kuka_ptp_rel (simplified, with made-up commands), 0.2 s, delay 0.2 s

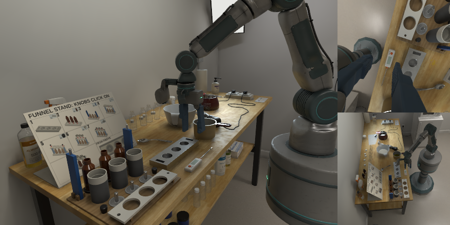R joints -30 18 111 0 51 123, 446 243 178, 0 0 -100, 100 -5 0, 51. Torso joints 229. Base. Camera 85 952 484, 50 -81 -29, -86 -52 -4

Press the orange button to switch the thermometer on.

PTP_REL {A1 0.06, A2 -0.12, A3 -0.02, A4 0.00, A5 0.14, A6 -0.06}
SET_torso({t1 -17.2})
